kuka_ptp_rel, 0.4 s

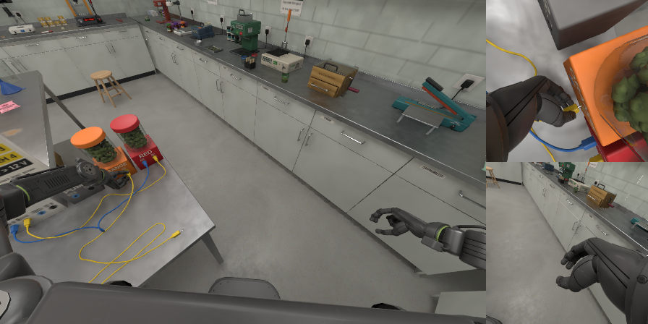R joints 30 111 -78 124 20 0 93, 328 -398 140, 3 37 -93, 100 -9 0, 21, tips 12 23 104, 20 57 105, 5 56 105, -8 33 56, -18 33 51. L joints 62 69 -102 58 118 -29 128, 525 571 42, 84 -27 -47, 38 -33 86, 8, tips 11 -29 104, 18 -49 105, 4 -50 105, -9 -36 47, -18 -35 43. Torso joints 835. Base. Head 4 50. Camera 128 5 650, 64 4 -77, 7 -100 0

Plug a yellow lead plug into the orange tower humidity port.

R: PTP_REL {A1 -0.13, A2 -0.04, A3 0.15, A4 0.00, A5 0.02, A6 -0.06, A7 0.02}
R: GRIP(21.0)
L: PTP_REL {A1 1.94, A2 -1.12, A3 -2.05, A4 -0.70, A5 -3.35, A6 0.66, A7 7.88}
L: GRIP(0.0)
L: SET_thumb({thumb_x 1.9, thumb_y -10.0, thumb_z -12.0})
L: SET_index({index_x -1.2, index_y 7.0, index_z -5.1})
L: SET_middle({middle_x -0.6, middle_y 7.2, middle_z -5.0})
